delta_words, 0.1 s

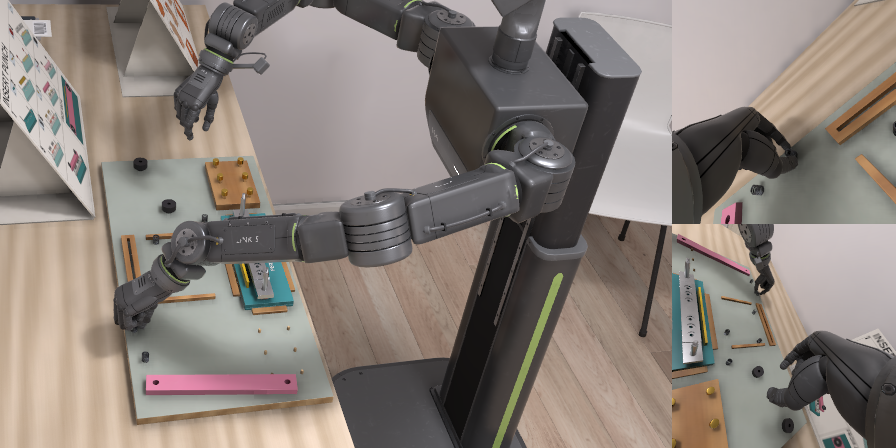R -116 1035 1530, 0 100 0, -58 0 -82, 18, tips 13 18 104, 13 61 105, 5 37 62, -8 34 56, -18 33 50. L -173 1175 1157, 0 100 0, 97 0 26, 3, tips 13 -28 104, 13 -51 105, 5 -36 62, -8 -34 56, -18 -33 50. Base. Camera 1208, 8 62 78, 99 -14 0

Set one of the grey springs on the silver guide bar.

Rt500500500i500500500m500500500r500500500l500500500 L up 1 close 3t500498499i500502500m500500498r500500498l500500498
